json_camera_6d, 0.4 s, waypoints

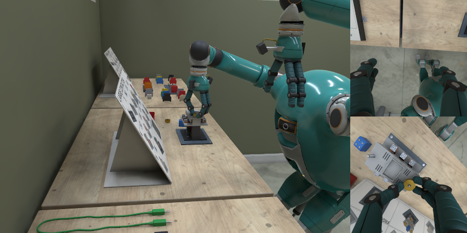R 81 -15 1067, -3 94 33, 76 23 -60, 16, tips 0 -17 145, 12 16 146, -12 15 146. L 279 -60 734, -3 95 32, -15 -32 94, 126, tips 0 75 145, 12 -74 147, -12 -74 147. Base. Camera 443, 3 -95 -32
{"right": {"position": [0.081, -0.015, 1.067], "rotation": [0.644, -0.236, 0.727, 0.764, 0.233, -0.601], "gripper": 0.016, "thumb": [0.000, -0.017, 0.145], "index": [0.012, 0.016, 0.146], "middle": [-0.012, 0.015, 0.146]}, "left": {"position": [0.279, -0.060, 0.734], "rotation": [-0.988, 0.020, -0.150, -0.149, -0.318, 0.936], "gripper": 0.126, "thumb": [0.000, 0.075, 0.145], "index": [0.012, -0.074, 0.147], "middle": [-0.012, -0.074, 0.147]}, "base": [0.000, 0.000, 0.000]}

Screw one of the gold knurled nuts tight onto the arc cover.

{"right": {"position": [0.084, -0.016, 1.068], "rotation": [0.998, 0.044, -0.045, -0.057, 0.332, -0.942], "gripper": 0.000, "thumb": [0.000, 0.005, 0.134], "index": [0.012, -0.002, 0.139], "middle": [-0.012, 0.000, 0.140]}, "left": {"position": [0.279, -0.060, 0.734], "rotation": [-0.988, 0.020, -0.151, -0.149, -0.318, 0.936], "gripper": 0.126, "thumb": [0.000, 0.075, 0.145], "index": [0.012, -0.074, 0.147], "middle": [-0.012, -0.074, 0.147]}, "base": [0.000, 0.000, 0.000]}
